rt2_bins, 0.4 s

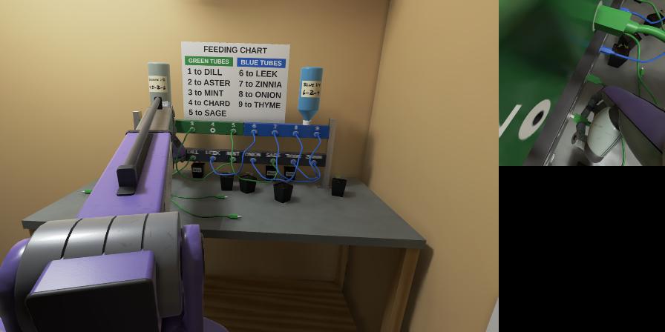R 714 507 108, 16 65 -74, 35 -74 -57, 0, tips 18 36 104, 19 58 103, 7 32 74, -8 28 70, -16 29 62. Base. Camera -113 -226 402, 88 39 -28, 42 -91 3

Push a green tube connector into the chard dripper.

0 131 131 129 128 128 128 255 128 128 128 128 128 128 128 128 128 128 128 128 128 128 128 128 128 128
